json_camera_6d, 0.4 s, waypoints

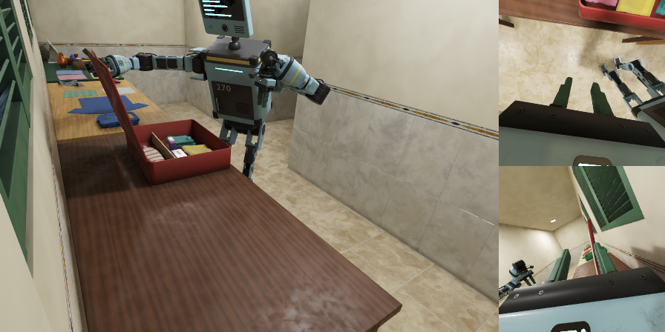R -722 -498 1398, 45 11 -88, -83 42 -37, 45. L 59 -294 1387, -13 90 42, -44 -43 78, 36. Base. Camera 654, 6 -89 -45
{"right": {"position": [-0.722, -0.498, 1.398], "rotation": [-0.331, -0.900, -0.284, -0.828, 0.421, -0.370], "gripper": 0.045}, "left": {"position": [0.059, -0.294, 1.387], "rotation": [-0.886, 0.085, -0.456, -0.445, -0.433, 0.784], "gripper": 0.036}, "base": [0.000, 0.000, 0.000]}

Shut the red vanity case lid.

{"right": {"position": [-0.730, -0.488, 1.361], "rotation": [-0.331, -0.901, -0.280, -0.831, 0.419, -0.366], "gripper": 0.045}, "left": {"position": [0.059, -0.295, 1.388], "rotation": [-0.886, 0.084, -0.456, -0.445, -0.434, 0.784], "gripper": 0.036}, "base": [0.000, 0.000, 0.000]}
